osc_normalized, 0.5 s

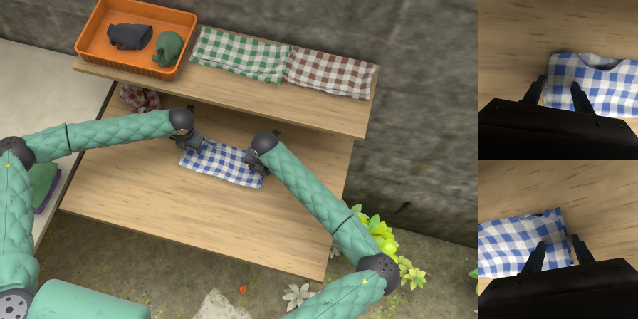R 814 -157 20, 10 7 -99, 0 -100 -7, 52. L 829 95 18, 11 -7 -99, -16 -99 5, 51. Base. Camera -19 -317 1705, 45 12 -89, 28 -96 1

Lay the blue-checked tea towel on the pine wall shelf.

[0.004, 0.001, -0.019, 0.000, 0.000, 0.000, 0.06, 0.000, 0.001, -0.006, 0.000, 0.000, 0.000, 0.06, 0.000, 0.000, 0.000]
